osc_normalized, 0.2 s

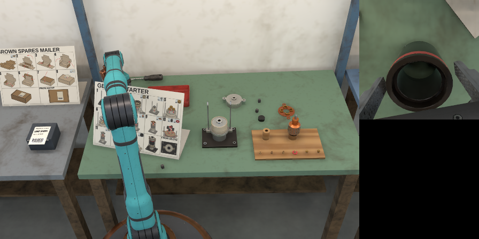R 690 -83 64, 0 0 -100, -40 91 0, 99. Base. Camera -961 81 1391, 71 -20 -68, -33 -94 -7

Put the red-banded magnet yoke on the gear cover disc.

[0.000, -0.002, 0.003, -0.008, 0.000, -0.001, -0.81, 0.000, 0.000, 0.000]
